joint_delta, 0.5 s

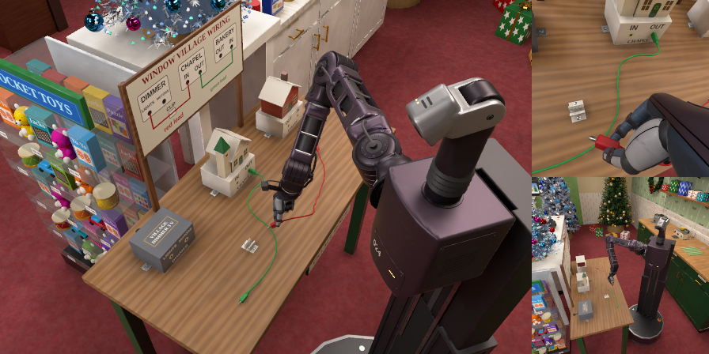R joints 64 101 -123 131 -149 48 -19, 212 -366 131, 25 46 -85, -11 -86 -50, 3, tips 14 26 105, 15 47 106, 5 38 53, -9 36 47, -18 35 43. Torso joints 814. Base. Camera 487 398 1189, -20 -65 -73, -95 30 0

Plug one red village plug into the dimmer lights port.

R500500500501500501501497t504515495i500486494m500500500r500500500l501499501 B500500500
